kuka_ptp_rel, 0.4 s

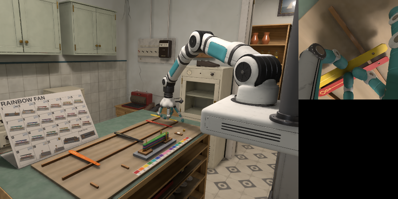R joints 33 65 66 0 49 -123, 625 -361 52, 0 0 -100, 0 100 0, 15, tips 0 -16 132, 98 -32 141, 9 13 132, -9 13 132, -99 -32 140. Torso joints 820. Base. Camera -70 803 480, 58 -79 -21, -81 -59 2

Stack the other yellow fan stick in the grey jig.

PTP_REL {A1 -4.49, A2 -14.28, A3 19.67, A4 -0.01, A5 -5.74, A6 21.90}
GRIP(0.1)
SET_index({index_x -1.9, index_y 0.4, index_z 0.5})
SET_little({little_x -3.2, little_y -0.9, little_z -1.9})
